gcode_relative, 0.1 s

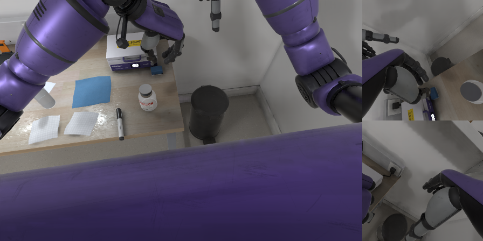R 852 -233 228, 0 0 -100, 100 0 0, 168, tips 26 -18 216, 37 182 218, 7 183 219, -22 184 213, -49 181 180. L 740 -25 121, 24 17 -96, -20 97 12, 22, tips 27 -59 217, 41 -106 219, 11 -107 219, -17 -70 112, -37 -69 102. Camera 129 -11 663, 51 -8 -86, -15 -99 0

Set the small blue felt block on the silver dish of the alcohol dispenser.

T2 G91 G1 X2.2 Y2.2 Z-4.2 A-0.5 B0.1 C-1.0 S55.3
T2 M100 (thumb) 0.1 8.5 -0.3
T2 M100 (index) 0.5 -7.6 0.6
T2 M100 (middle) 0.0 -8.5 0.3
